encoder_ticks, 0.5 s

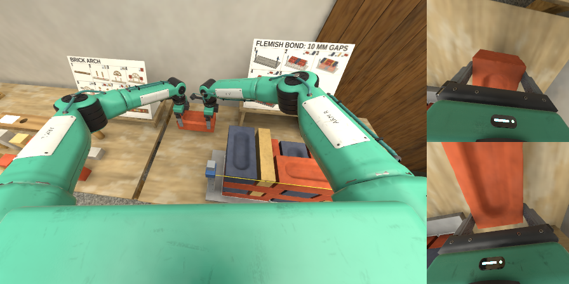R joints 85 2 -114 56 -81 67 -29, 700 10 114, 0 0 -100, 99 -15 0, 103. L joints 77 23 -97 62 85 -74 -58, 725 168 109, 0 0 -100, 99 -15 0, 103. Torso joints 655. Base. Head -1 56. Camera 132 1 733, 55 -1 -83, -1 -100 0
3011,2075,748,2680,1130,2807,1720,103,2923,2304,945,2754,3010,1211,1390,103,655,0,0,2048,2039,2684

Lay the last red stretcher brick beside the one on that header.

3137,2264,744,3000,1123,2819,1831,92,2999,2302,948,2941,3023,1142,1563,92,657,0,0,2048,2039,2684
